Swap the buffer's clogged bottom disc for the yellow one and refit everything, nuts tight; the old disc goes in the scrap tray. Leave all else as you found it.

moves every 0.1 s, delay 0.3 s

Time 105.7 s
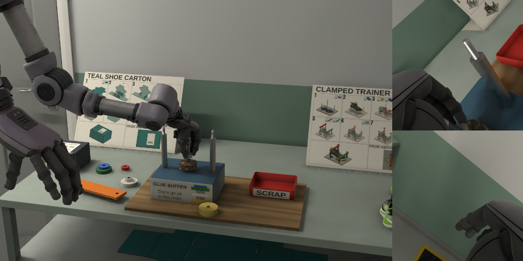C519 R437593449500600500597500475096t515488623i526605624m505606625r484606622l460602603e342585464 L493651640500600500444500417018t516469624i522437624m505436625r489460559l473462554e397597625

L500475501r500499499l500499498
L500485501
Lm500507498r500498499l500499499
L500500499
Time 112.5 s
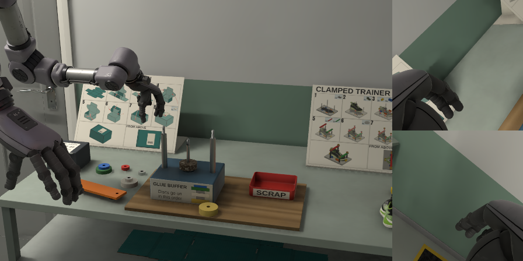C519 R437593449500600500597500475096t515488623i526605624m505606625r484606622l460602603e342585464 L465630668500600500443500418060t515491624i524416625m505416625r489460566l473462559e373594662

L539505460
L538517461
L530531469
L522541478
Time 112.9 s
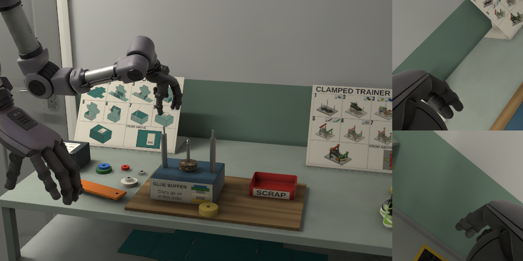C519 R437593449500600500597500475096t515488623i526605624m505606625r484606622l460602603e342585464 L481623653500600500444500417060t515491624i524416625m505416625r489460566l473462559e390598638

L511543489
L504539497
L499537501
L498534501
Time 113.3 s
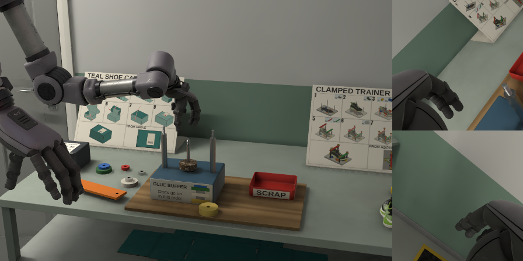C519 R437593449500600500597500475096t515488623i526605624m505606625r484606622l460602603e342585464 L493638640499600500443500418060t515491624i524416625m505416625r489460566l473462559e397597626

L499533500
L500533500
L500528501
L500522501
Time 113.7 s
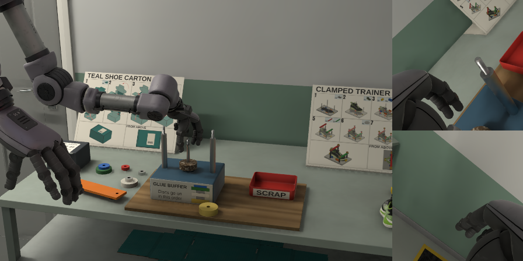C519 R437593449500600500597500475096t515488623i526605624m505606625r484606622l460602603e342585464 L493651641499600500443500418060t515491624i524416625m505416625r489460566l473462559e397597625

L500513500
L500505500
hold
hold
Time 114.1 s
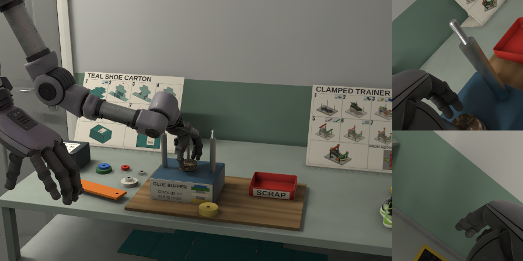C519 R437593449500600500597500475096t515488623i526605624m505606625r484606622l460602603e342585464 L493662641500600500443500418060t515491624i524416625m505416625r489460566l473462559e399596624

hold
Lt500498500i500501500m500501500
Lt500495500i500505500m500504500
Lt500494500m500505500
Lt500494500i500505500m500505500
Li500505500m500505500
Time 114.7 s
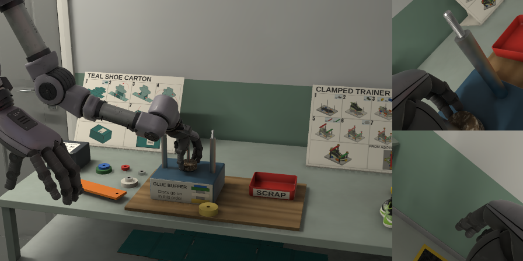C519 R437593449500600500597500475096t515488623i526605624m505606625r484606622l460602603e342585464 L493663641500600500443500418055t515488624i524418625m505418625r489460566l473462559e399596624

Lt500501500i500505500m500500501
Li500500501
Lt500494500i500501500m500502499r500500499
Lt501487499i500503499m500505498r500500497l500500497
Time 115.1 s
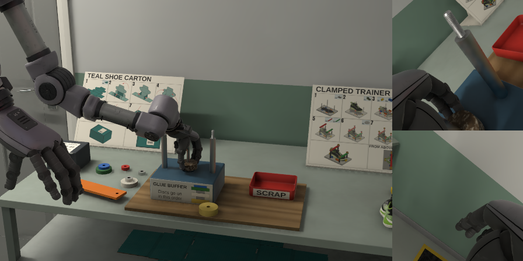C519 R437593449500600500597500475096t515488623i526605624m505606625r484606622l460602603e342585464 L493663641500600500443500418050t515486624i523422625m505421625r489460566l473462559e399596624

Lt501484498i499507498m500507498
Lt501486498r500500497
L500492500t501486498i499508499m500508499r500500497l500500498
L500482500l500500498
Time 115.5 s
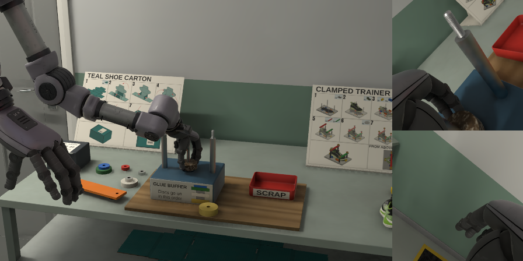C519 R437593449500600500597500475096t515488623i526605624m505606625r484606622l460602603e342585464 L493663641500600500443500418048t515484624i523422625m505421625r489460564l473462557e399596624

L501474500r500500497l500500498
L500470500r500499497l500500498
L500467500
L500466500r500499497l500499498
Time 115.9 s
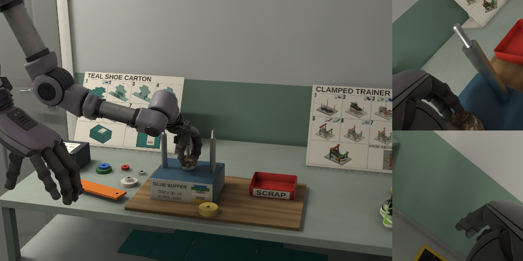C519 R437593449500600500597500475096t515488623i526605624m505606625r484606622l460602603e342585464 L493655641500600500443500418047t515484624i523423625m505422625r489460560l473462555e397597625

L500466500
L500467500
L500467500r500499499l500499498
L501467500
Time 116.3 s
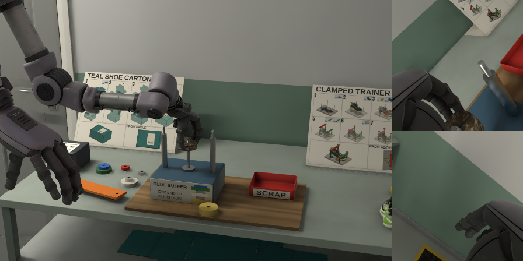C519 R437593449500600500597500475096t515488623i526605624m505606625r484606622l460602603e342585464 L493641641500600500443500418047t515484624i523423625m505422625r488459557l473461553e397597626

L501469500
L500472500
L500481500
hold
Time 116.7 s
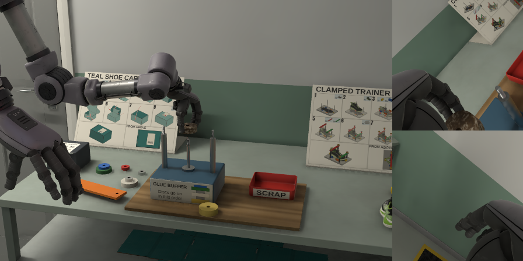C519 R437593449500600500597500475096t515488623i526605624m505606625r484606622l460602603e342585464 L493629641500600500443500418047t515484624i523423625m505422625r488458556l472461551e398597626

hold
hold
B502500500
B509501500
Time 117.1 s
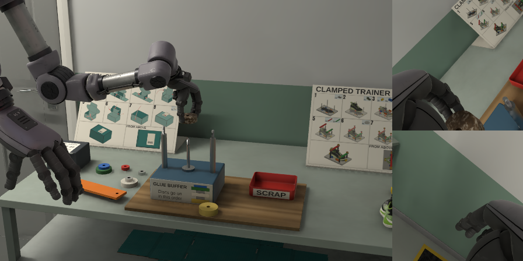C519 R437593449500600500597500475096t515488623i526605624m505606625r484606622l460602603e342585464 L493624641500600500443500418047t515484624i523423625m505422625r488458556l472461551e399596626

B520502500
B533502500
B545503501
B554504501
B560505501
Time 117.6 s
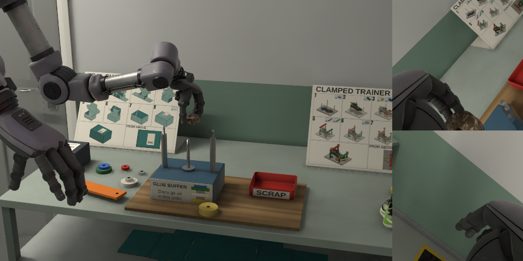C519 R441594448500600500597500475096t515488623i526605624m505606625r484606622l460602603e349585463 L497625640500600500443500418047t515484624i523423625m505422625r488458556l472461551e406596625

B566505501
B567505501
B568505501
B565505500
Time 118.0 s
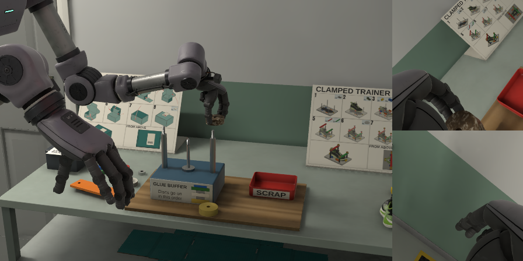C519 R468593444500600500597500475096t515488623i526605624m505606625r484606622l460602603e374585459 L524624636500600500444500417047t515484624i523423625m505422625r488458556l472461551e430596621

B561504500
B554504501
B546504501
B535503501
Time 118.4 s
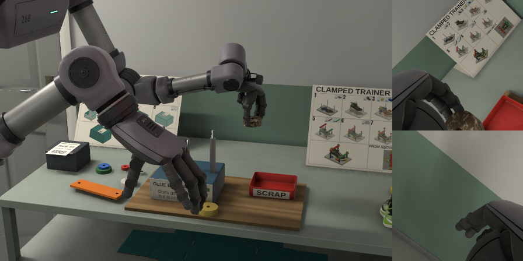C519 R495593439500600500597500475096t515488623i526605624m505606625r484606622l460602603e401585454 L551624631500600500444500417047t515484624i523423625m505422625r488458556l472461551e457596616

B523502500
B511500500
hold
hold
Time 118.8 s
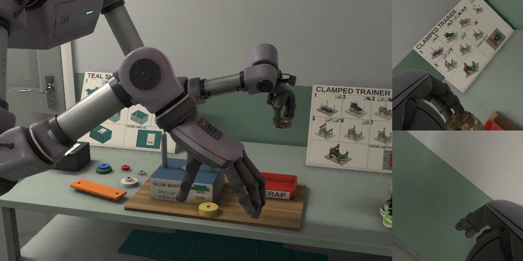C519 R510593437500600500597500476096t515488623i526605624m505606625r484606622l460602603e417585451 L565624629500600500444500417047t515484624i523423625m505422625r488458556l472461551e472596614

hold
hold
L500499500
hold
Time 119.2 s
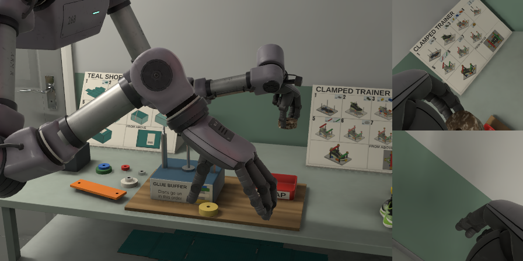C519 R511593436500600500597500476096t515488623i526605624m505606625r484606622l460602603e417585451 L566625628500600500444500417047t515484624i523423625m505422625r488458556l472461551e473596613

hold
L499508503500501500500
L497519506500503500500t500485498r500499500l500499500
L495532511500505500500
L494541514500507500500
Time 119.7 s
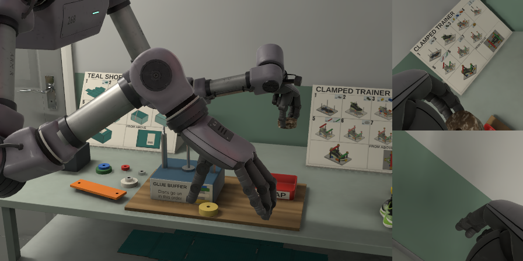C519 R512593436500600500597500476096t515488623i526605624m505606625r484606622l460602603e417585451 L566625629500600500444500417047t515484624i523423625m505422625r488458556l472461551e472596614

L494547516500508500500
L493550516500508500500
L493552516500508499500
L494552515500508499500
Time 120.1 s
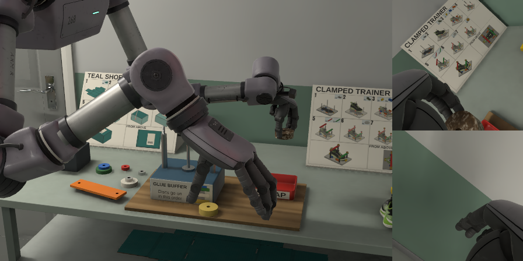C519 R511593436500600500597500476096t515488623i526605624m505606625r484606622l460602603e417585451 L564639633499600500437500422047t514484624i523423625m505422625r488457556l472460551e466598619

L495551513500508499500
L496548510500507500500
L497538506499505500500
L499529503499503499500
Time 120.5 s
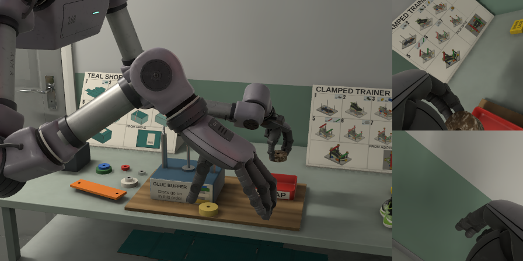C519 R511593436500600500597500476096t515488623i526605624m505606625r484606622l460602603e417585451 L561663640500600500428500431047t514484624i523423625m505422625r488457556l472460551e463599623

L500522501500501499500
L500520500
L500518500
L501514500
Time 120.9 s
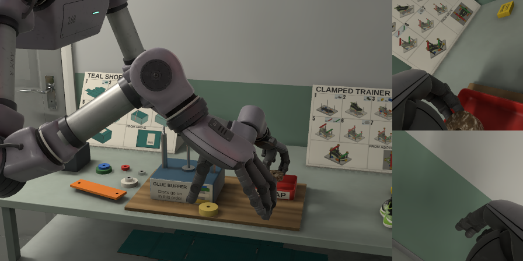C519 R511593436500600500597500476096t515488623i526605624m505606625r484606622l460602603e417585451 L561675642500600500424500435047t514484624i523423625m505422625r488457556l472460551e466598623

L500509500t502485498
hold
hold
hold
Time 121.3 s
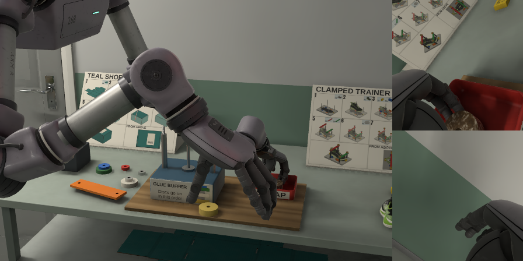C519 R511593436500600500597500476096t515488623i526605624m505606625r484606622l460602603e417585451 L561682642500600500424500434047t514484624i523423625m505422625r488457556l472460551e470597621

Lt502489499i500505500m500506499
Lt500496500i500502500m500502500
Lt500501500i500499500m500499500
hold
Lt500501500i500499500m500499500
Li500499500m500499500
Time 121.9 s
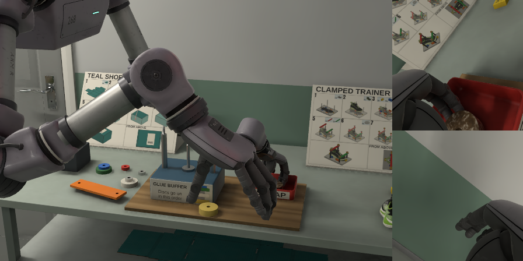C519 R511593436500600500597500476096t515488623i526605624m505606625r484606622l460602603e417585451 L561682642500600500424500434050t514486624i523421625m505420626r488457556l472460551e470597621

Lt500503500i500497500m500497500
Lt500505500i500495500m500495500r500501503l500501502
Lr500502506l500501504
Lt501502500r500503507l500501504
L500498500r500502506l500501505
L500491500r500501504l500501504
L500482500500501500500r500500503l500501504
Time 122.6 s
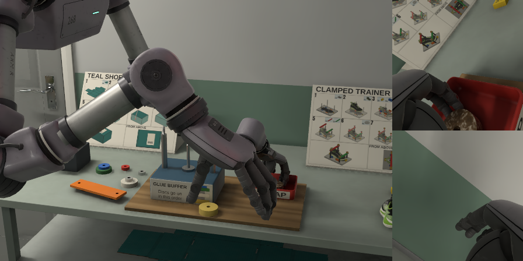C519 R511593436500600500597500476096t515488623i526605624m505606625r484606622l460602603e417585451 L561682642500600500424500434060t514491624i524416625m505416626r488459561l473461554e470597621

L499471498500506500500
L497465494500513500500r500500501
L491464483500522500500
L485468471500530500500
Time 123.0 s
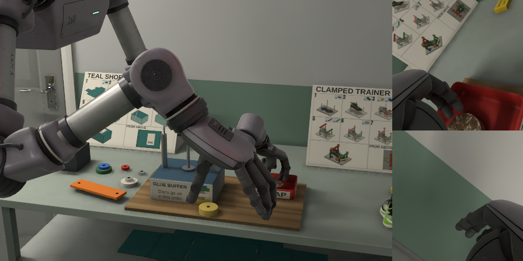C519 R512593436500600500597500476096t515488623i526605624m505606625r484606622l460602603e417585451 L560673641500600500421500439060t515491624i524416625m505415626r489460566l473462559e465598623

L479474461500535500500
L477481457500536500500
L476488455500537501500
L476493453499537501500
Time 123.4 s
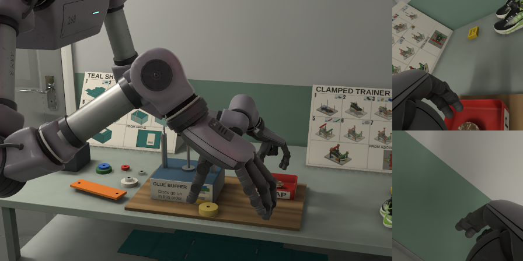C519 R511593436500600500597500476096t515488623i526605624m505606625r484606622l460602603e417585451 L554661629500600501403500477060t515491624i524416625m505415626r489460566l473462559e451600627

L476501453499536500500
L477508455499535500500
L479518459499535501500
L483526467499533501500
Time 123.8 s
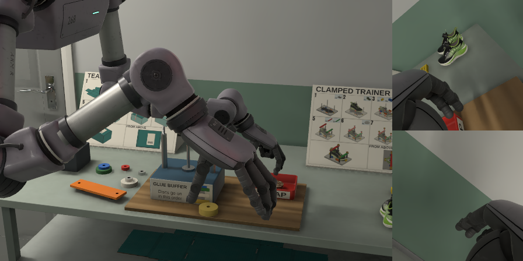C519 R511593436500600500597500476096t515488623i526605624m505606625r484606622l460602603e417585451 L544659610500600501404500528060t515491624i524416625m505415626r489460566l473462559e442601625

L489529478499527500500
L494527489499521500500
L499516497499511500500
hold
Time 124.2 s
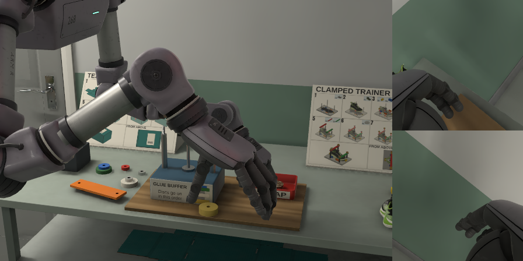C519 R511593436500600500597500476096t515488623i526605624m505606625r484606622l460602603e417585451 L538668598500600501422500563060t515491624i524416625m505415626r489460566l473462559e442602621

hold
L500501500500500501500
hold
L500500500
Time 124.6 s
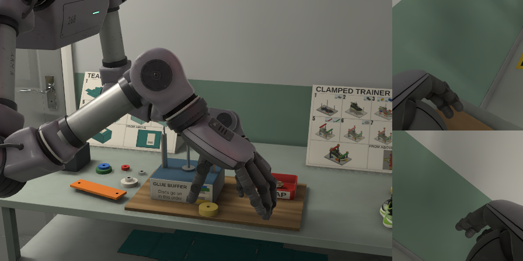C519 R511593436500600500597500476096t515488623i526605624m505606625r484606622l460602603e417585451 L538672598501600500429500570060t515491624i524416625m505415626r489460566l473462559e445602622

L498500500
L493501501502500498500
L487502503504500496500
L482503503505500495500
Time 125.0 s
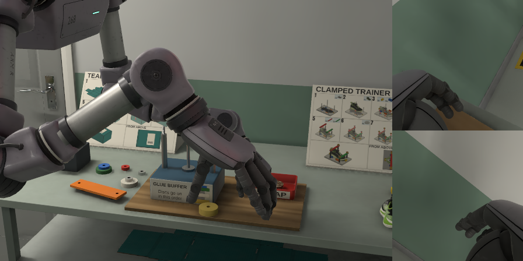C519 R511593436500600500597500476096t515488623i526605624m505606625r484606622l460602603e417585451 L538672598500600500429500570060t515491624i524416625m505415626r489460566l473462559e445602622

L483503504505500495500
L484503504505500495500
L482504503505500495500
L482503503505500495500
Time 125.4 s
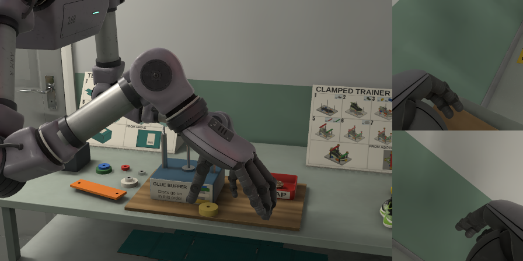C519 R512593436500600500597500476096t515488623i526605624m505606625r484606622l460602603e417585451 L531673599507600507429500570060t515491624i524416625m505415626r489460566l473462559e437602621

L483503503505500495500
L483503504505500495500
L483503504504500496500
L482503504504500496500
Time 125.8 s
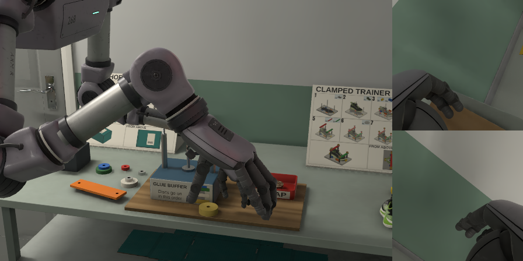C519 R511593436500600500597500476096t515488623i526605624m505606625r484606622l460602603e417585451 L524674601514598514429500570060t515491624i524416625m505415626r489460566l473462559e427601619

L483503503505500495500
L483504503505500495500
L483503503505500495500
L483503504505500495500
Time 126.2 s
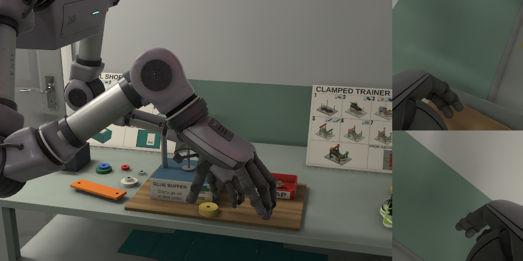C519 R512593436500600500597500476096t515488623i526605624m505606625r484606622l460602603e417585451 L518675603519596520429500570060t515491624i524416625m505415626r489460566l473462559e418600617

L483503503505500495500
L483503503505500495500
L484503504504500496500
L490502502503500497500
